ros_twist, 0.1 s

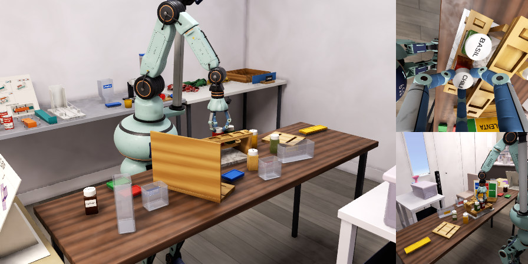R 300 168 945, 1 0 -100, 95 -30 1, 34, tips 0 -23 146, 23 12 146, -23 12 146. Base. Camera 1535 -922 1470, -75 59 -31, 62 78 -2

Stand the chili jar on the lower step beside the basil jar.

twist: {linear: {x: 0.001, y: 0.001, z: 0.007}, angular: {x: 0.00, y: 0.00, z: 0.00}}
gripper: {position: 0.019}
thumb: {thumb_x: 0.000, thumb_y: 0.000, thumb_z: 0.000}
index: {index_x: 0.000, index_y: 0.000, index_z: 0.000}
middle: {middle_x: 0.002, middle_y: -0.014, middle_z: -0.004}
cmd_vel: {linear: {x: 0.000, y: 0.000}, angular: {z: 0.00}}
